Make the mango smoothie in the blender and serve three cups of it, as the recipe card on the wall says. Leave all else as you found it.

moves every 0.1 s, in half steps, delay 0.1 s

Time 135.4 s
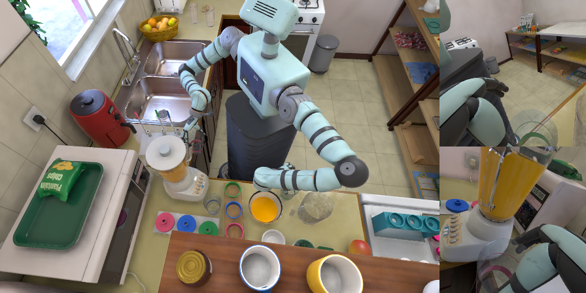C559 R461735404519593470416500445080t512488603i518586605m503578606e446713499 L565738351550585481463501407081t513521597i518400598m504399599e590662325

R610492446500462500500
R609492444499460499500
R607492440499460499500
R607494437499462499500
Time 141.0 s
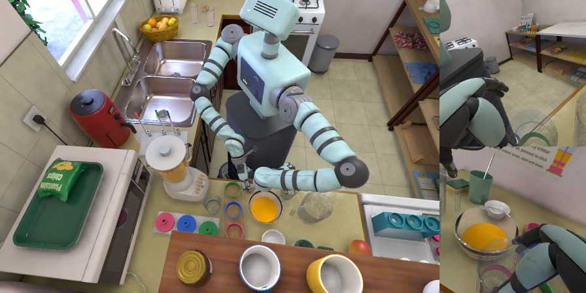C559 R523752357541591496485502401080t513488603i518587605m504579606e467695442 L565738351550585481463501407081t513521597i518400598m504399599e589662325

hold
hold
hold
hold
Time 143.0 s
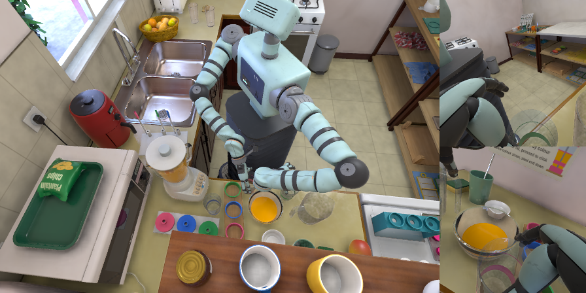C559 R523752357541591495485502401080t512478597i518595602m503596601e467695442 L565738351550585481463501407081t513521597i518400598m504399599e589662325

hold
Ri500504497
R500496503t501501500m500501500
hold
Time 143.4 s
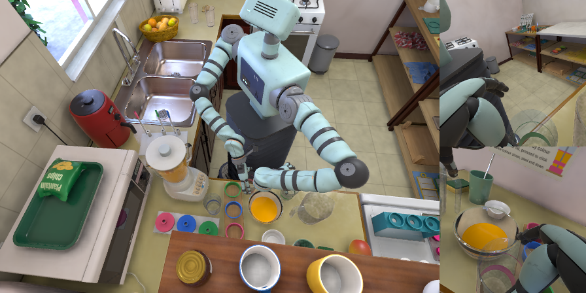C559 R523752357541591496485502401080t513480598i518597601m503598600e467695442 L565738351550585481463501407081t513521597i518400598m504399599e589662325

R500494503t500500501
hold
R501492504t499500500
R500486503
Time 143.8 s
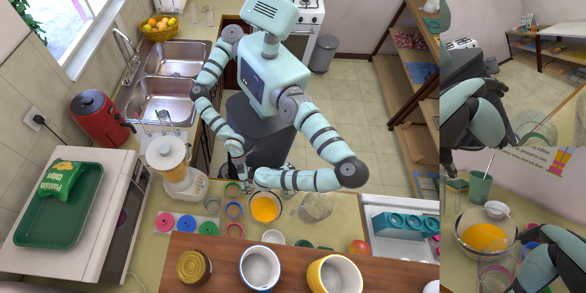C559 R523751357541591496485502401080t513480599i518597600m503599600e467695442 L565738351550585481463501407081t513521597i518400598m504399599e589662325

R497474503
R493464504
R487456504499500501500e483462497
R480450503496500504500e480444494
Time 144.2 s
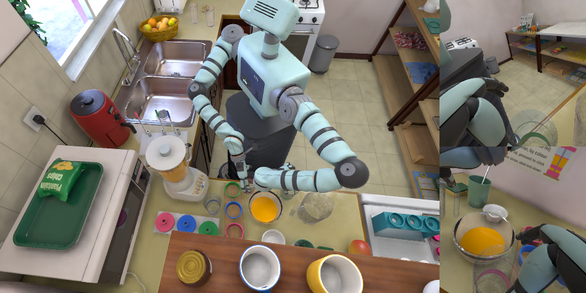C559 R521745357541591495485502401080t513481598i518598600m503599600e465692442 L565738351550585481463501407081t513521597i518400598m504399599e589662325

R466460497492500511500e483452497
R449476492486502520500
R428494488482504530500
R409506483480506537500
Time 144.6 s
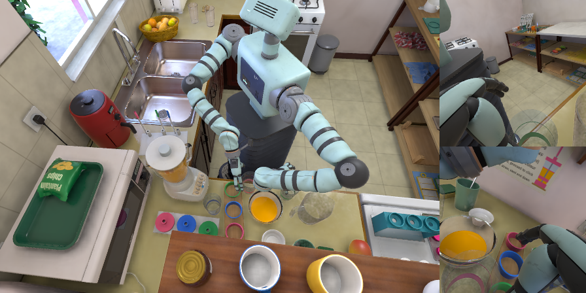C559 R511739355530595487484492402080t513481598i518598600m503599600e460683443 L565738351550585481463501407081t513521597i518400598m504399599e589662325

R397514482482510541500e489522517
R392516484485512547500
R392520484489514548500i500503498
R398526486495518548500
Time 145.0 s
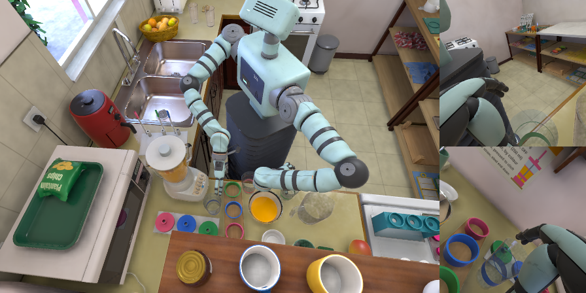C559 R487743350496597474483474405080t513481598i518598600m503599600e457686446 L565738351550585481463501407081t513521597i518400598m504399599e590662325

R412530489497518545500
R428530493500516542500e527518484
R452524497502512533500e527516484
R473514502502510521500e521520490
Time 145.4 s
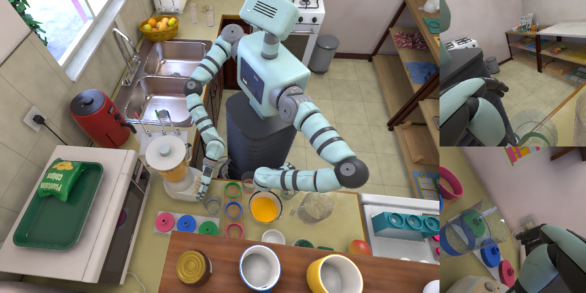C559 R467749347463590476481467407080t513481598i518598600m503599600e461690445 L565738351550585481463501407081t513521597i518400598m504399599e590662325

R489506503501506510500e514516494
hold
hold
R501498504
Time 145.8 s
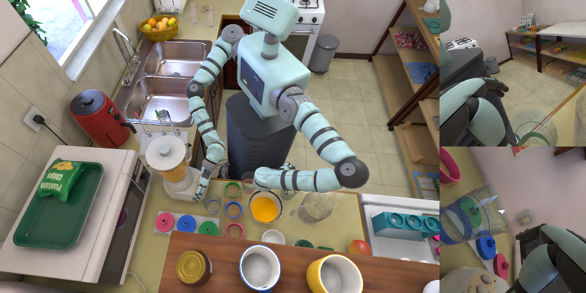C559 R465751347457587478480467408080t513481598i518598600m503599600e463693444 L565738351550585481463501407081t513521597i518400598m504399599e590662325

hold
Ri500502498
Rt506503502
Rt532523504i501507495m500505499
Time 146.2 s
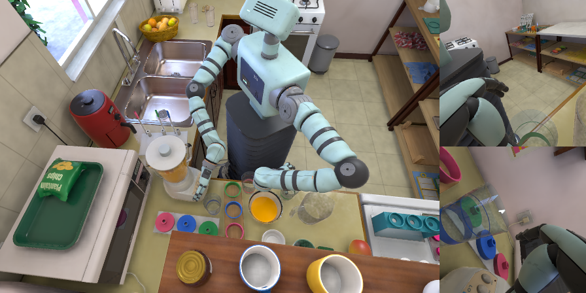C559 R465751347457587478480467408080t513481598i517597601m503599600e463693444 L565738351550585481463501407081t513521597i518400598m504399599e590662325

Rt551550495i503517487m500515496
Rt547574477i505522482m501522491
Rt515583463i504516486m501524487
Rt487565467
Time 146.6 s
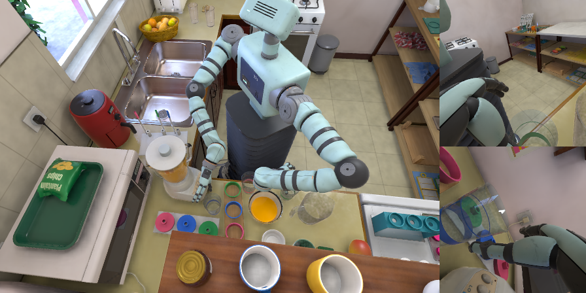C559 R465751347457587478480467408067t568535589i521612590m503617594e463693444 L565738351550585481463501407081t513521597i518400598m504399599e590662325

Rt481535482i501505495m500505496
Rt488510497i499502498m500498502
Rt493496506i494483513m499477515
Rt491483511i492452523m499435512
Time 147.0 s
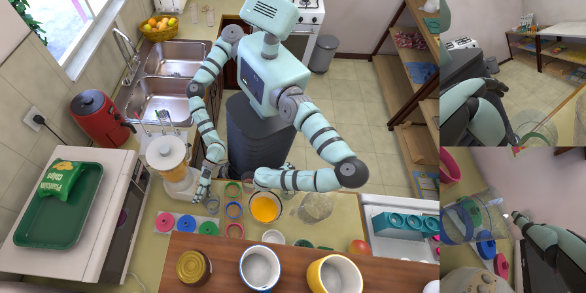C559 R465751347457587478480467408026t554583564i522618585m504627588e463693444 L565738351550585481463501407081t513521597i518400598m504399599e590662325

Rt482472509i494431518m501418486
Rt473463500i497443507m502435462
Rt475468495m503470464
Rt484480494
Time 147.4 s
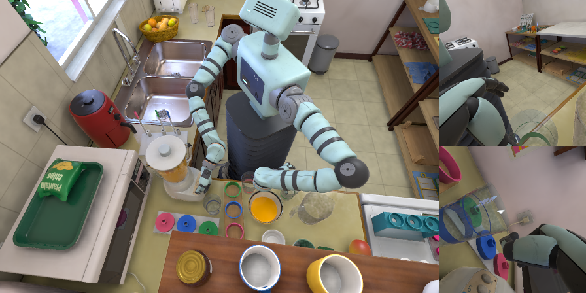C559 R465751347457587478480467408000t531553573i513550607m505540575e463693444 L565738351550585481463501407081t513521597i518400598m504399599e590662325

Rt492492496m500498494
Rt496498498m500499496
Rt497498498i500498500
Rt498498499i501496499
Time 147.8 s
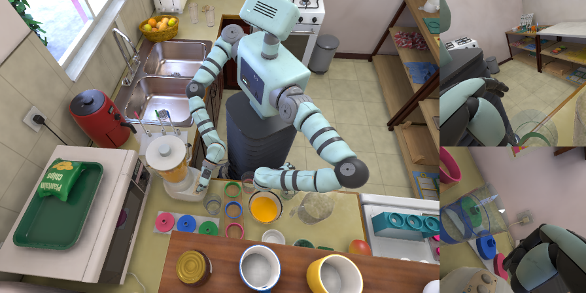C559 R465751347457587478480467408000t519539568i514544606m505537564e463693444 L565738351550585481463501407081t513521597i518400598m504399599e590662325

hold
hold
hold
hold
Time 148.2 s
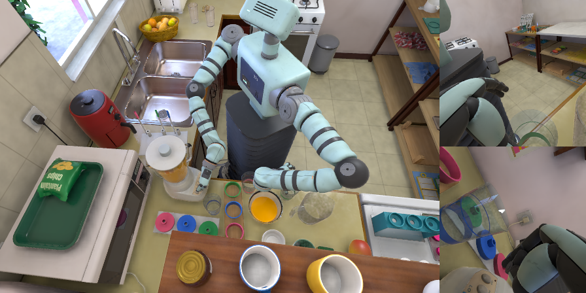C559 R465751347457587478480467408000t518537568i515540605m505536563e463693444 L565738351550585481463501407081t513521597i518400598m504399599e590662325

hold
hold
hold
hold
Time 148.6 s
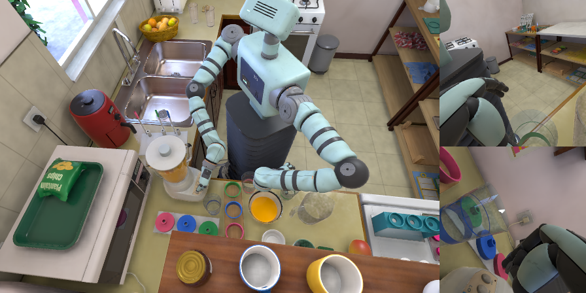C559 R465751347457587478480467408000t518537568i515540605m505536563e463693444 L565738351550585481463501407081t513521597i518400598m504399599e590662325

hold
hold
hold
hold
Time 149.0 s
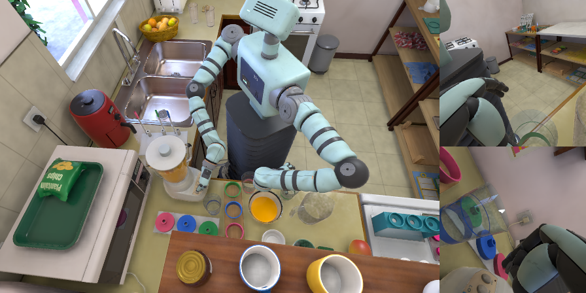C559 R465751347457587478480467408000t518537568i515540605m505536563e463693444 L565738351550585481463501407081t513521597i518400598m504399599e590662325

hold
hold
hold
hold
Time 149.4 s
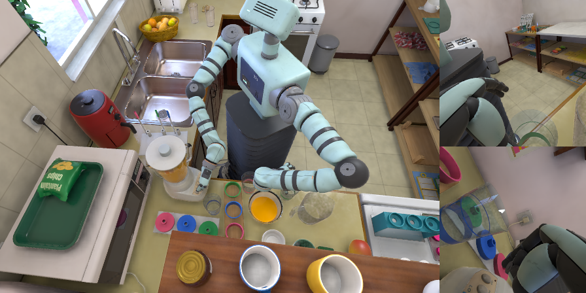C559 R465751347457587478480467408000t518537568i515540605m505536563e463693444 L565738351550585481463501407081t513521597i518400598m504399599e590662325

hold
hold
hold
hold
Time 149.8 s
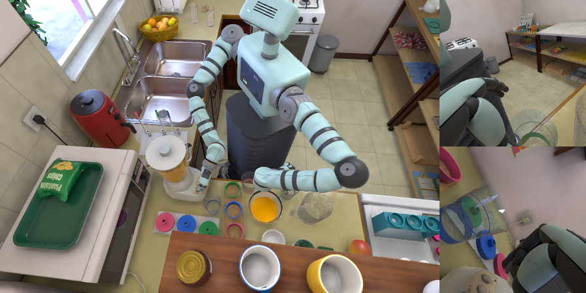C559 R465751347457587478480467408000t518537568i515540605m505536563e463693444 L565738351550585481463501407081t513521597i518400598m504399599e590662325

hold
hold
hold
hold
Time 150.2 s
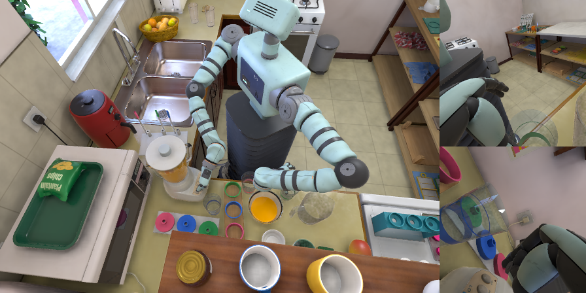C559 R465751347457587478480467408000t518537568i515540605m505536563e463693444 L565738351550585481463501407081t513521597i518400598m504399599e590662325

hold
R496506504
R493518504499500501500e509524506
R492524506e511532508
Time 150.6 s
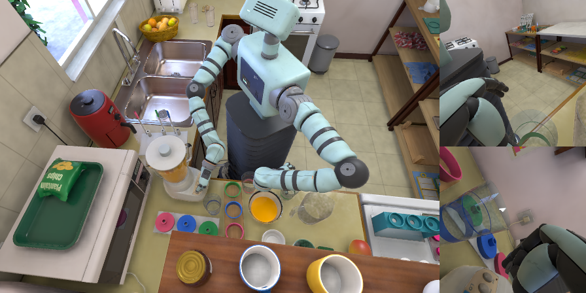C559 R464753347456587478480467408000t518537568i515540605m505536563e463693444 L565738351550585481463501407081t513521597i518400598m504399599e590662325

R489526506e511526506
R489524506
R492518506
R496512504
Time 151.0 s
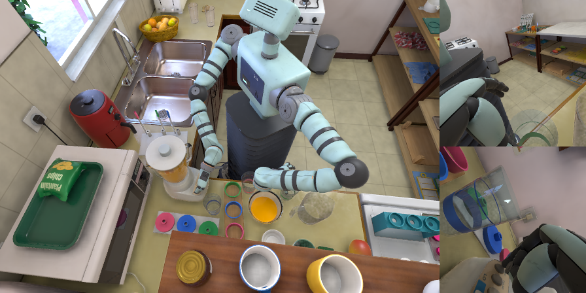C559 R462759348456587478480466408000t518537568i515540605m505536563e465699446 L565738351550585481463501407081t513521597i518400598m504399599e590662325

R499508504
hold
hold
R497502503i500499500
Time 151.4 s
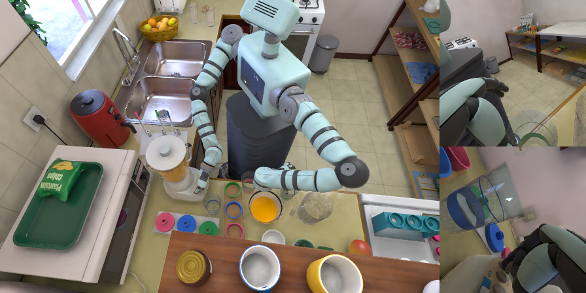C559 R461760348456587477480466408000t518537568i515541605m505536563e465700446 L565738351549585481463501407081t513521597i518400598m504399599e590662325

hold
L499496501497500500500t500500501i500502502m500504502
R500496503 L490494499494498503500t500494504i500508505m500509505
R503488503 L479492493492494506500t500490506i500512507m500513506
